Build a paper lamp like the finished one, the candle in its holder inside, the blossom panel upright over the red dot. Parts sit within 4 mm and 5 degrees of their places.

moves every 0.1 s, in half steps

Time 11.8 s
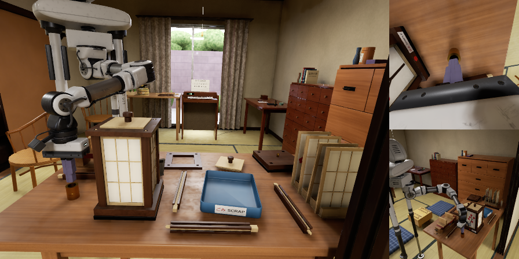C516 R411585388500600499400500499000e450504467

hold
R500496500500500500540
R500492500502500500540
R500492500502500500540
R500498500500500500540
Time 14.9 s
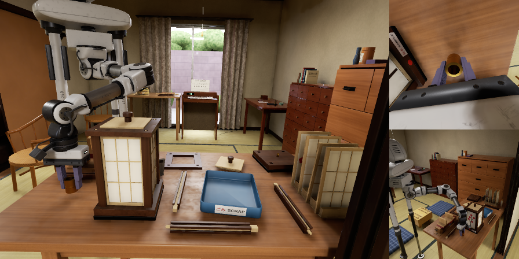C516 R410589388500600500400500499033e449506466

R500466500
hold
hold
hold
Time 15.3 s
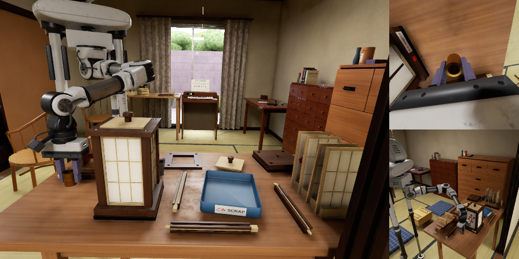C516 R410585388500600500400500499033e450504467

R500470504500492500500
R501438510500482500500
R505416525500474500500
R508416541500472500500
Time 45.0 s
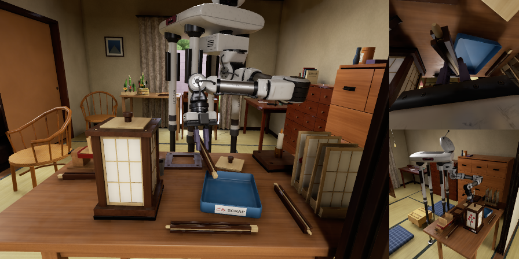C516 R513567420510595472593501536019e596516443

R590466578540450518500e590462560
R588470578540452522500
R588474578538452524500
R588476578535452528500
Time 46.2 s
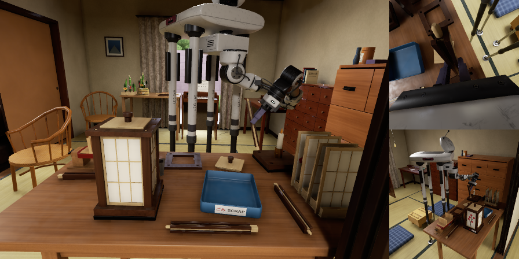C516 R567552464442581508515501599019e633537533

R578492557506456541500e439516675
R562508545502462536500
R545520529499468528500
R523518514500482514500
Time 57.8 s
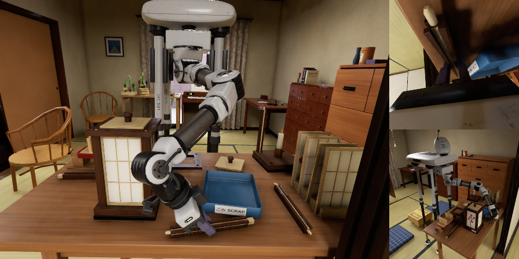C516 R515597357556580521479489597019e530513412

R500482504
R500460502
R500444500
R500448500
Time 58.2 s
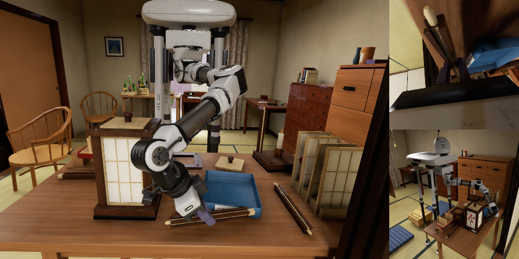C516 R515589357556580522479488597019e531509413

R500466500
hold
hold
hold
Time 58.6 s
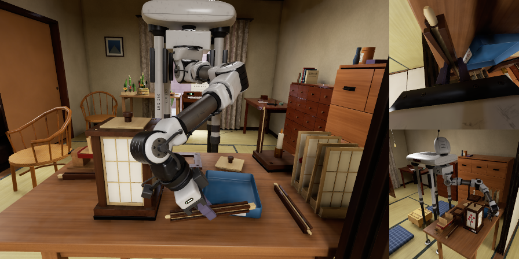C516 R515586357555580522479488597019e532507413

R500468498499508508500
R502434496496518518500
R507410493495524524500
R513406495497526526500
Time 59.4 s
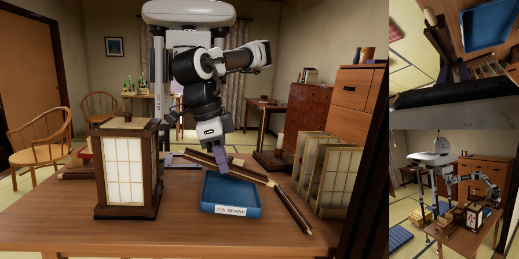C516 R523554357531595505514490598019e553489427

R563438535503526526500e571484574
R565452547505526527500
R566464561507528527500
R565474569507528525500
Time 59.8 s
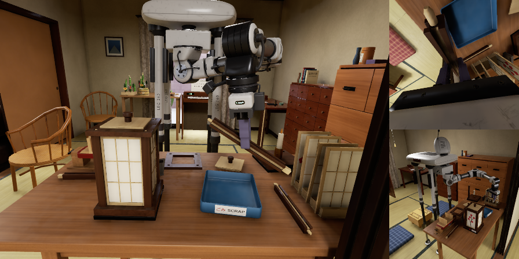C516 R537544367513599504535492593019e568486444

R562482575509526525500
R558488581509526525500
R553492586511526525500
R551496590514526524500
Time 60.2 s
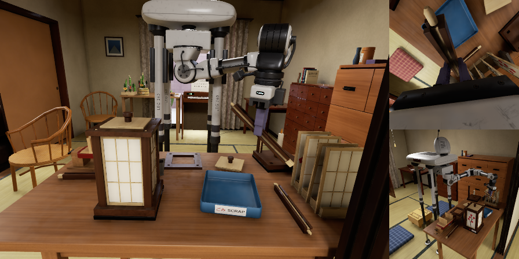C516 R549541385496599510554494584019e578489463

R546496593516528524500e524496577
R542500595516528524500e516472576
R540500597516526522500e510464575
R538502599518526520500e503460565
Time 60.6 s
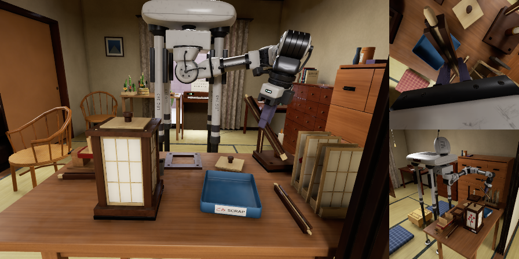C516 R558541405484596522570495571019e582486479

R536504600520526520500e502468561
R533506602520526520500e498466556
R531508604520528518500e498478554
R529508604520528516500e495476548
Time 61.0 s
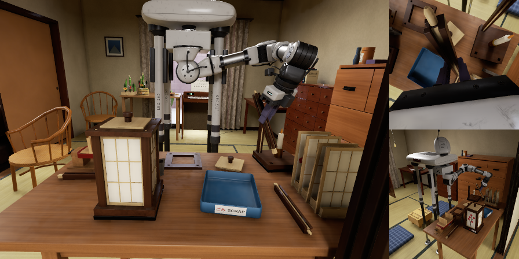C516 R564543423478590537582497558019e582479492

R525510603523526514500e492472541
R523510601523526514500e494482540
R516510590521522512500
R512508572517518510500
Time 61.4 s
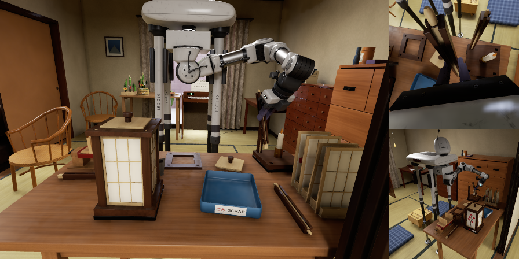C516 R569545446477580556592498540019e581476500

R508506541510510505500
hold
hold
hold
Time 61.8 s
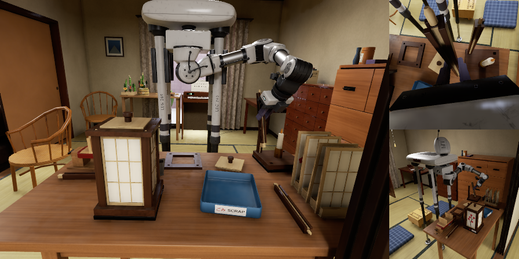C516 R570546449478578559593498537019e581477503

B500502500
B500508500
B500516500
B500523501
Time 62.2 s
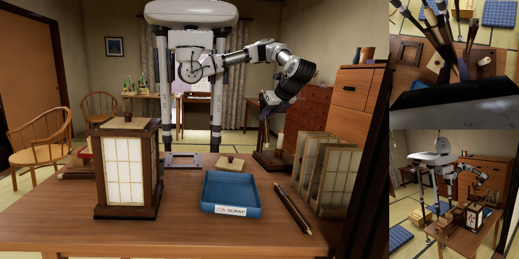C516 R574546449478578559593498537019e584477503

B500530501
B500535501
B500539500
B500540500
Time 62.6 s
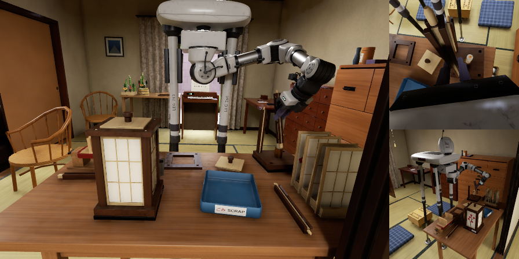C516 R589546450478578559593498537019e598477503

B500540500
B500537501
B500533501
B500527501
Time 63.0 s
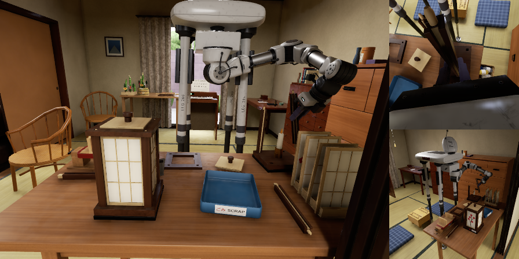C516 R604546450478578559593498538019e614477503

B500520500
B500512500
hold
hold
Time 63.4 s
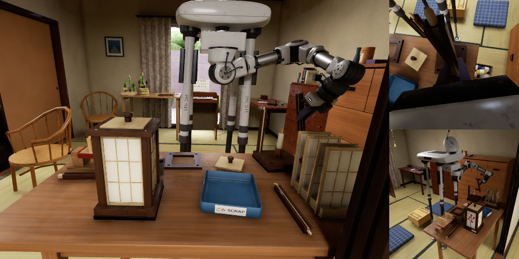C516 R609546450478578559593498538019e620477503

hold
hold
hold
hold
hold
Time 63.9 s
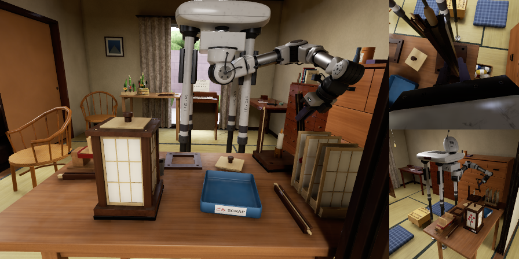C516 R608546450478578559593498538019e620477503

R501504526506506503500e492476503
R504510555513514505500e489468509
R504516573517518508500e492482519
R504522579519520508500
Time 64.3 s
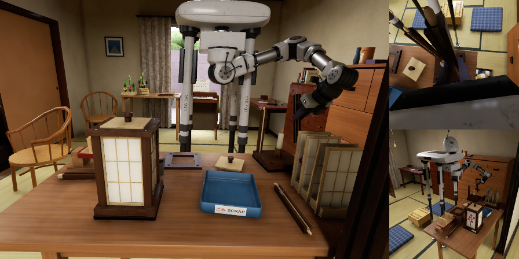C516 R609548459480572566595499530019e618473505

R500528578519522506500
R499532570519522506500
R497536550518518504500e503504492
R497536532514514503500e503496476
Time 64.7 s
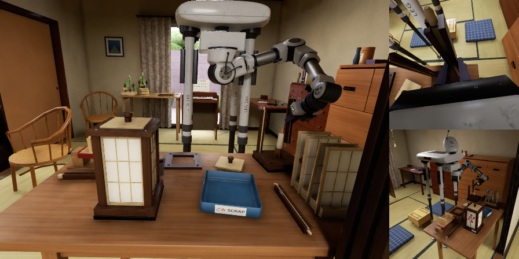C516 R609554474488562578599500515019e618474508

R499524514508508501500e501492476
hold
hold
R500500500
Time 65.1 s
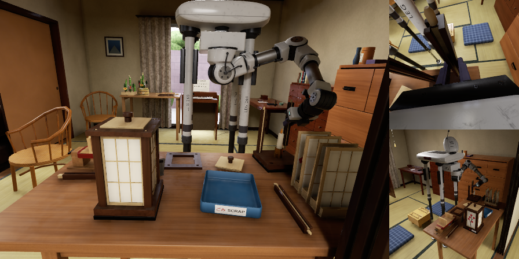C516 R609557476491559580599500512019e619473505

hold
R500508502500498500500
R502516504502494502500
R502520504502492502500
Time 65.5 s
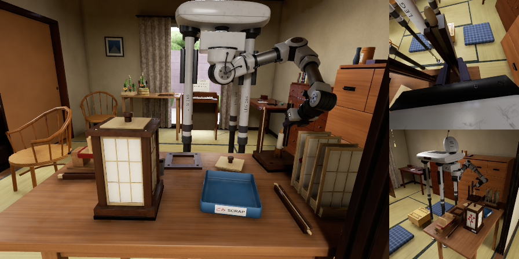C516 R609559476489559580599500514019e619475505

R502520504500494500500
R500514504500496500500
R501508506
R501506508
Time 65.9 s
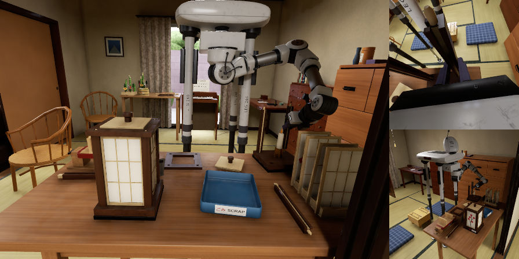C516 R609562477486559580599501517019e620477505

R499506508
R499506506
R500506504
R500504502
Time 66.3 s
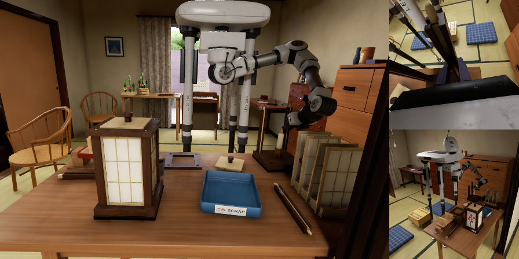C516 R609564478486559580599501517019e620478506

R500504500
R500506500
R500506500
hold
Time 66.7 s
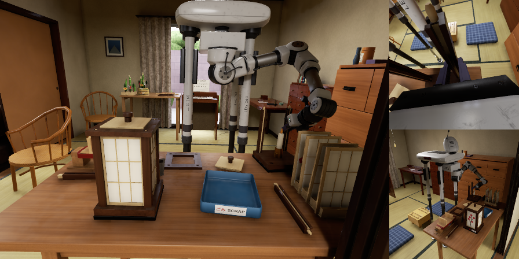C516 R609565478486558580599501517019e620478505

hold
R500500500
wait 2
R500508500
R500514500
R500516500
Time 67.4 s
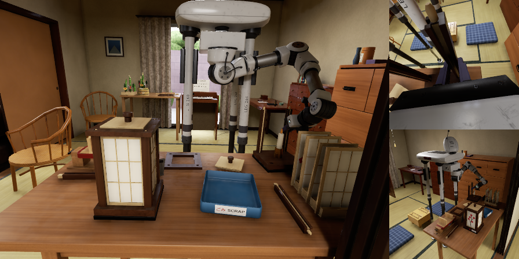C516 R609566478486558580599501517019e620479505

R500516500
hold
hold
hold
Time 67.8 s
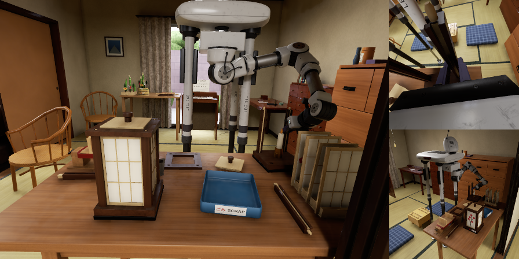C516 R609566477486557581599501517019e621480504

R500514502496500500519
hold
hold
hold
R500502502
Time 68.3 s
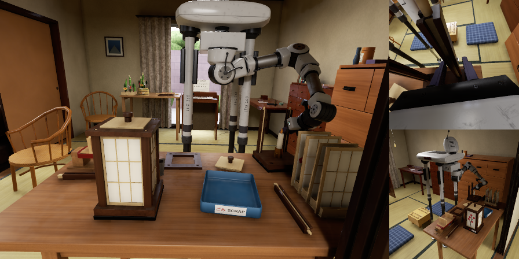C516 R609568478486558580599501517038e621481504

hold
hold
hold
hold
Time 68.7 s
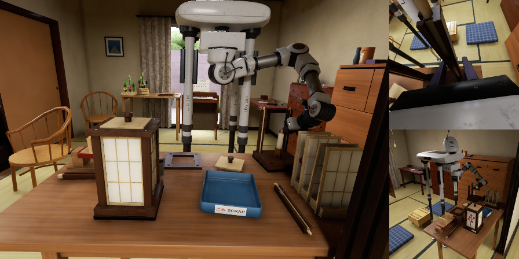C516 R609568478486558580599501517038e621481505

hold
hold
hold
hold
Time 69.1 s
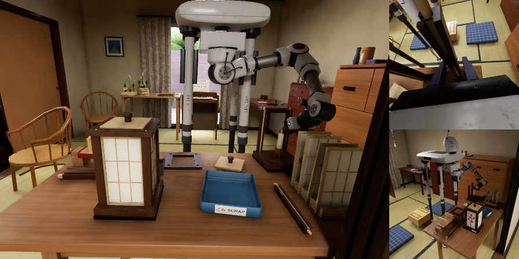C516 R609568478486558580599501517038e621481505

hold
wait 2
R502482482
R506462464
R507438452
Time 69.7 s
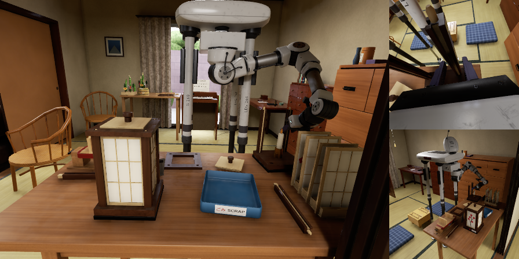C516 R610564474486558580599501517038e620479503

R505424452
R498420464498506500500
R488434477494514499500e489470505
R478464482488526501500e495488510
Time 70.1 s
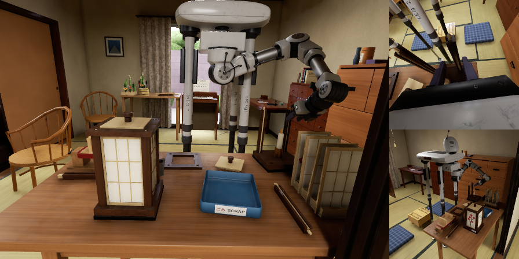C516 R609549466490560579599501512038e618471500

R470496477484538502500e498496500
R461514468479550504500e499498488
R456520459475556505500e501502486
R455522453473560507500
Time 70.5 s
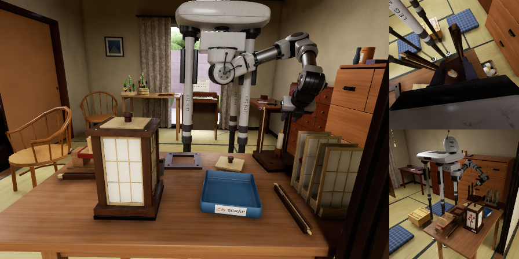C516 R601550460513571569598502479038e618470499

R455524449473560511500
R455526447476560516500
R458526445478560518500
R458526443480560520500
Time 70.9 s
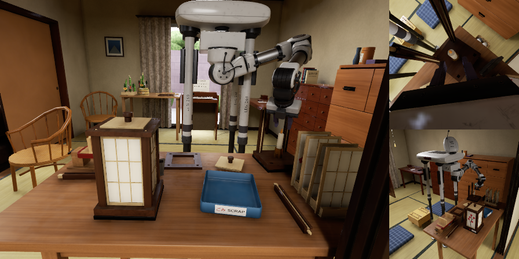C516 R592555449531584545579504438038e619473495

R458526441482560522500
R456526441483560524500
R458526441485560525500
R458526439489560527500
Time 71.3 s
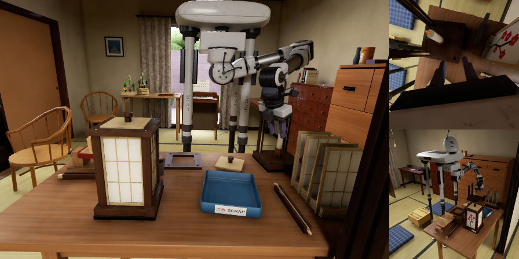C516 R584559438531592523549505413038e621479492

R460528439493560527500
R462528440497560528500
R464526440499560528500e507548477
R464526440503560530500
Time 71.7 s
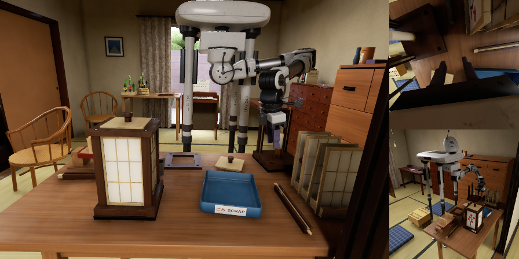C516 R576565426519598508506507400038e622488487

R468526438505560529503
R470526439509562527500
R474524441511562525500
R478524441513562526500
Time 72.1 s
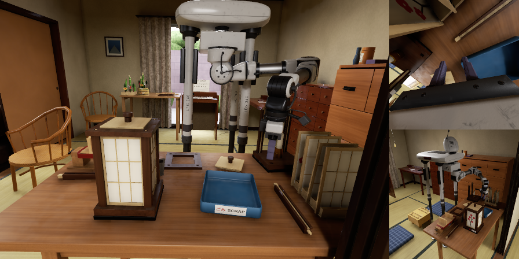C516 R568571411500600510456509411041e622496477

R484524442516560524500
R488524440520560520500
R494524441522562516500
R500524442523562514500
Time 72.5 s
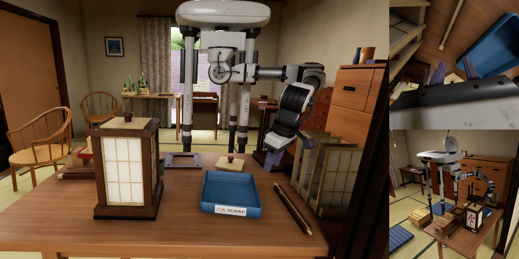C516 R566576399493596526421510439041e617503460

R508522443525560513500
R516522445525560511500
R524522446525562507500
R531522451526560503500e435496415
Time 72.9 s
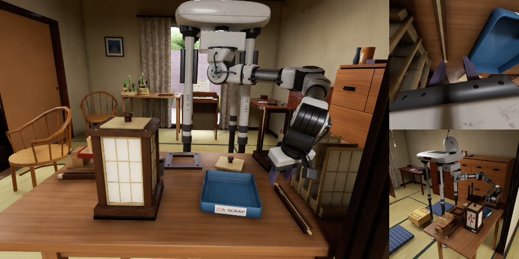C516 R569581388501589545402511481041e606507441

R537522458524556499500e434488423
R538520468520548498500
R532520479516538498500
R519516490510522497500
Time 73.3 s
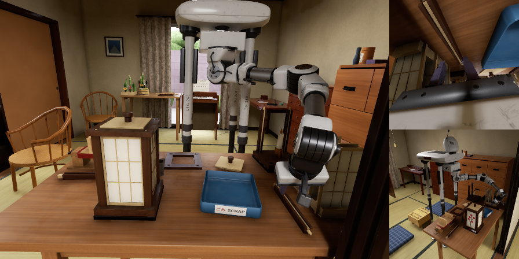C516 R576586381519581555402511517041e594507428

hold
R502500500498502498500
hold
hold
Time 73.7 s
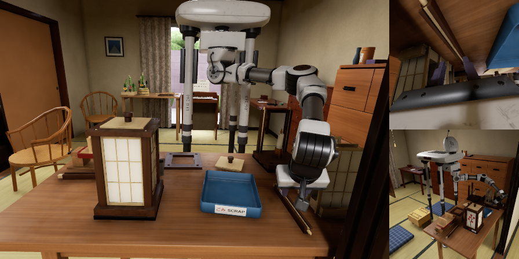C516 R577586380522580555403512521041e593507428

R498526498500500500500
R496548498500502500500
R496550500
R500534500
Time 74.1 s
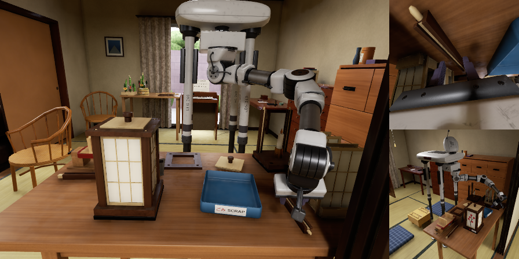C516 R576594380523580555403512522041e591511426

R500518500
hold
hold
R500500500500500500460
hold
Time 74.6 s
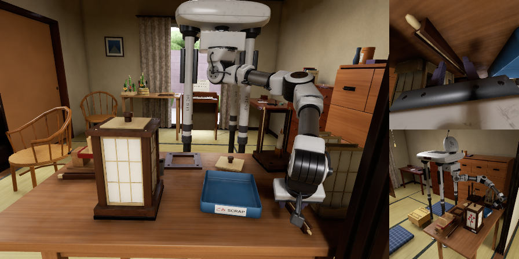C516 R576596380523580555403512522041e591512426

hold
hold
hold
hold
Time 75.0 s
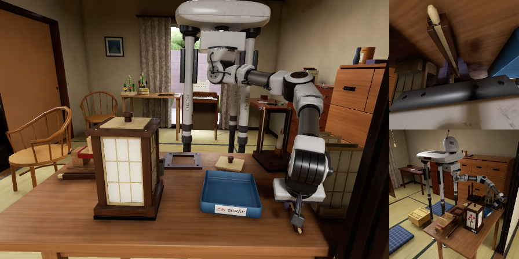C516 R576596380523580555403512522019e591512426

R500496500
R500478500
R500458500
R500446500
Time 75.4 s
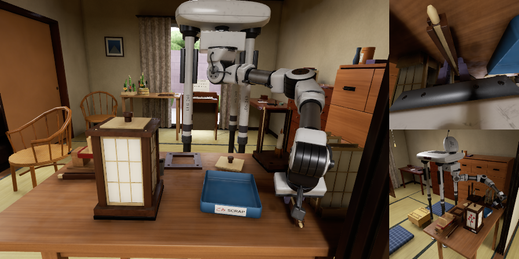C516 R576590380523580555403512522019e592510427

R500448500e508462505
R500468500e502472500
R500488500
hold
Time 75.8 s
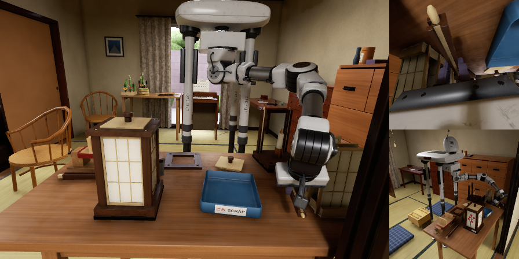C516 R576585380523580555403512522019e593505427

hold
R496478498490490503500
R494454497475480505500
R490434499465472506500
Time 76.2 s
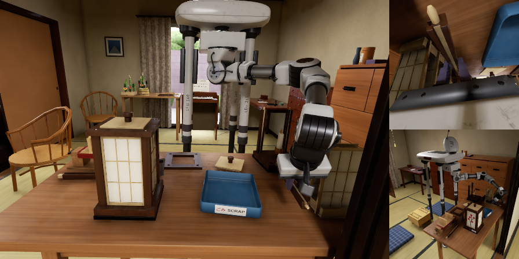C516 R575579380516587547401512512019e597501431

R484426500461468506500
R476420501457464503500
R472416503454462501500
R467414509452460497500
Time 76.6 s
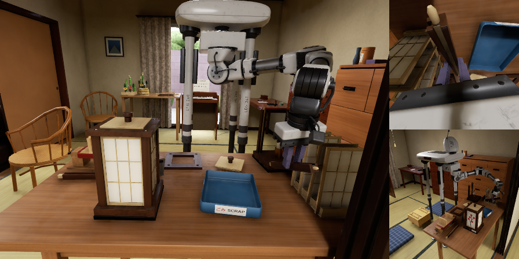C516 R570561380506598520402509482019e608489445

R463416510452460493500
R460418514453460489500
R460420516455460485500
R466422520460462484500e502458536
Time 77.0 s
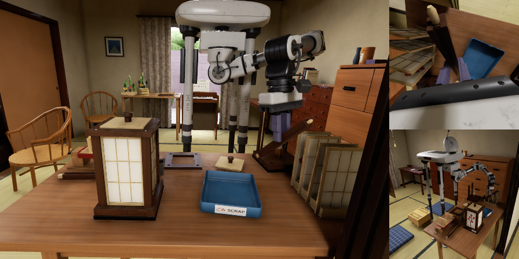C516 R562544383513598488412506452019e611475459

R476430520464466482500e506492521
R505458511468470482500e510514515
R530484501474474483500e510508515
R528500499485484490500
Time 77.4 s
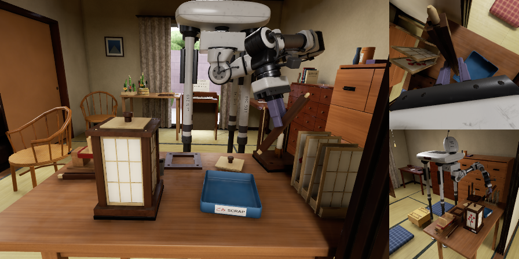C516 R564536385529592472424503435019e613475463

hold
hold
hold
B499498503
B496493511
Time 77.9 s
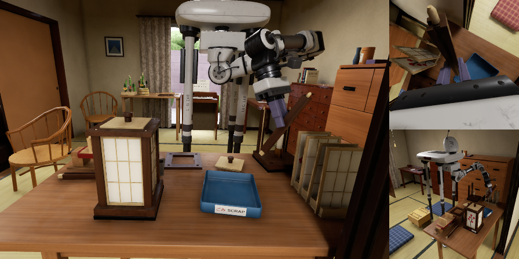C516 R564537385529591471425503434019e613475464

B491486523
B486478535
B482471546
B479466554
